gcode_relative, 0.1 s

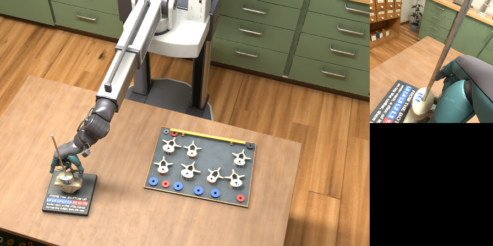R 845 -63 129, 37 5 -93, 19 -98 2, 58, tips 15 -5 122, 15 99 120, 6 36 87, -9 31 78, -18 32 70. Base. Camera 1570 564 1615, -58 -15 -80, -29 96 3

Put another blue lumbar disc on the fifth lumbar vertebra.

G91 G1 X-13.7 Y1.7 Z3.5 A0.0 B0.0 C0.0 S44.7
M100 (thumb) 0.1 1.9 -1.0
M100 (index) 0.0 -2.4 -1.2
